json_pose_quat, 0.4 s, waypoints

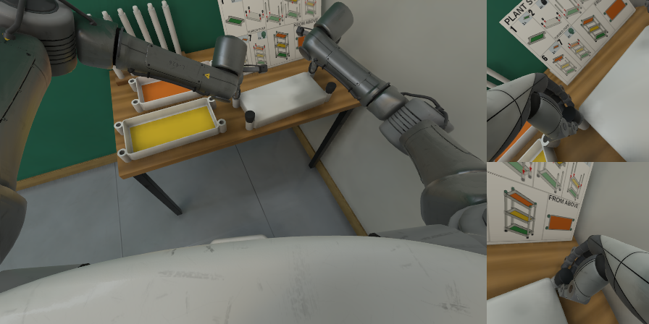R 791 -348 71, 0 2 -100, 86 -51 -1, 26, tips 15 29 134, 27 72 135, 6 70 134, -11 45 62. L 686 -36 72, 0 0 -100, -100 1 0, 26, tips 15 -30 134, 25 -72 135, 7 -71 135, -11 -45 62. Base. Head -6 61. Camera 121 -8 589, 47 -5 -88, -10 -100 0
{"right": {"position": [0.791, -0.348, 0.071], "rotation": [0.009, -0.869, -0.495, -0.007], "gripper": 0.026, "thumb": [0.015, 0.029, 0.134], "index": [0.027, 0.072, 0.135], "middle": [0.006, 0.070, 0.134], "ring": [-0.011, 0.045, 0.062]}, "left": {"position": [0.686, -0.036, 0.072], "rotation": [0.001, -0.704, 0.710, 0.002], "gripper": 0.026, "thumb": [0.015, -0.030, 0.134], "index": [0.025, -0.072, 0.135], "middle": [0.007, -0.071, 0.135], "ring": [-0.011, -0.045, 0.062]}, "base": [0.000, 0.000, 0.000], "head": [-0.099, 1.070]}

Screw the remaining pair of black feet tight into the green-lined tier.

{"right": {"position": [0.791, -0.347, 0.072], "rotation": [0.000, -0.995, -0.100, -0.002], "gripper": 0.011, "thumb": [0.016, 0.050, 0.127], "index": [0.024, 0.060, 0.132], "middle": [0.006, 0.062, 0.132], "ring": [-0.011, 0.047, 0.060]}, "left": {"position": [0.685, -0.036, 0.071], "rotation": [-0.004, -0.356, 0.934, 0.003], "gripper": 0.011, "thumb": [0.017, -0.052, 0.127], "index": [0.024, -0.060, 0.132], "middle": [0.007, -0.062, 0.131], "ring": [-0.011, -0.047, 0.060]}}
